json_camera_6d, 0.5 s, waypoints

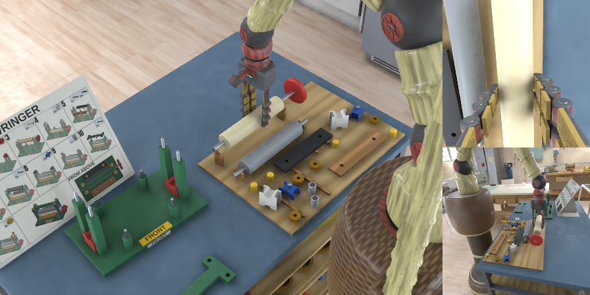R 97 -89 1698, 4 70 71, -70 -49 52, 43. Base. Camera 2110, -4 -70 -71
{"arm": {"position": [0.097, -0.089, 1.698], "rotation": [-0.714, 0.517, -0.472, -0.699, -0.488, 0.523], "gripper": 0.043}, "base": [0.000, 0.000, 0.000]}

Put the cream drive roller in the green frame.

{"arm": {"position": [0.067, -0.153, 1.603], "rotation": [-0.713, 0.521, -0.469, -0.700, -0.491, 0.519], "gripper": 0.034}, "base": [0.000, 0.000, 0.000]}
